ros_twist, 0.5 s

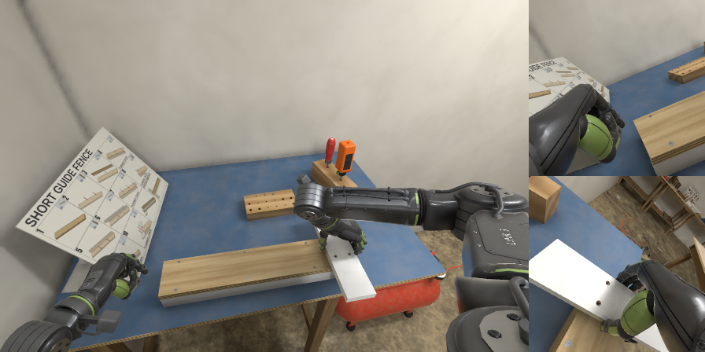R 374 -401 883, 1 0 -100, -29 -96 0, 63, tips 15 8 125, 20 86 125, 4 86 125, -13 86 121, -28 81 109. L 506 74 908, 31 -47 -83, -85 26 -46, 0, tips 21 -44 80, 17 -48 124, 6 -44 75, -10 -40 66, -22 -38 59. Base. Camera 98 -39 1449, 69 -35 -63, -45 -89 0

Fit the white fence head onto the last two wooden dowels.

right_twist: {linear: {x: 0.000, y: 0.001, z: -0.016}, angular: {x: 0.00, y: 0.00, z: 0.00}}
right_gripper: {position: 0.048}
right_thumb: {thumb_x: 0.000, thumb_y: 0.000, thumb_z: 0.000}
right_index: {index_x: 0.000, index_y: 0.000, index_z: 0.000}
right_middle: {middle_x: 0.000, middle_y: 0.000, middle_z: 0.000}
right_ring: {ring_x: 0.000, ring_y: 0.000, ring_z: 0.000}
right_little: {little_x: 0.000, little_y: 0.000, little_z: 0.000}
left_twist: {linear: {x: 0.000, y: 0.001, z: 0.000}, angular: {x: 0.00, y: 0.00, z: 0.00}}
left_gripper: {position: 0.000}
left_thumb: {thumb_x: 0.000, thumb_y: 0.000, thumb_z: 0.000}
left_index: {index_x: 0.000, index_y: 0.000, index_z: 0.000}
left_middle: {middle_x: 0.000, middle_y: 0.000, middle_z: 0.000}
left_ring: {ring_x: 0.000, ring_y: 0.000, ring_z: 0.000}
left_little: {little_x: 0.000, little_y: 0.000, little_z: 0.000}
cmd_vel: {linear: {x: 0.000, y: 0.000}, angular: {z: 0.000}}
